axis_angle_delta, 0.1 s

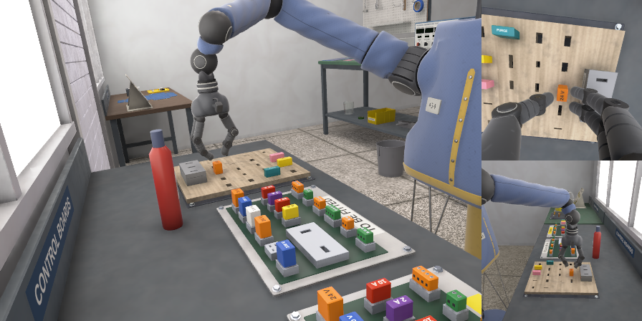R 763 -236 1029, 0 1 -100, 100 10 0, 28, tips 0 -26 177, 15 25 178, -15 25 178. Base. Camera 932 838 1330, -21 -93 -30, -96 25 -11

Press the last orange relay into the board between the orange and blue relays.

position: 0.1 -0.4 -0.6; rotation: -0.20 -0.05 -0.98 2.0; thumb: 0.0 0.0 0.0; index: 0.0 0.0 0.0; middle: 0.0 0.0 0.0
base: 0.0 0.0 0.0
